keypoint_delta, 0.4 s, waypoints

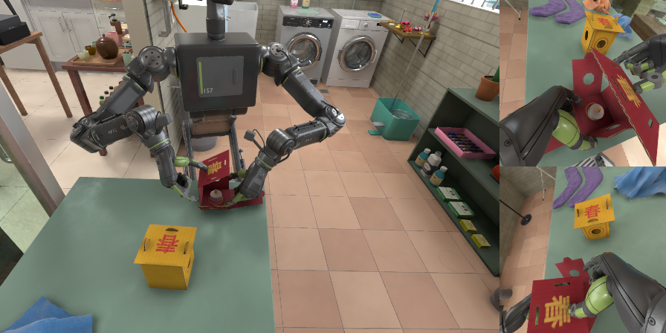R -112 512 531, 79 59 16, -19 49 -85, 51, tips 15 1 124, 15 92 125, 6 43 74, -10 40 66, -21 39 60. L -35 592 584, -69 68 26, 3 -34 94, 48, tips 15 -3 125, 17 -88 126, 6 -44 72, -9 -41 64, -22 -39 59. Base. Camera 619, 4 64 77, 100 -6 0

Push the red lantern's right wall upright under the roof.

R501502500499502495501498503t500500500i500500500m500500500r500500500l500500499 L500503498501494507501501500t500500500i499497500m500500500r500500499l500500500 B500500500
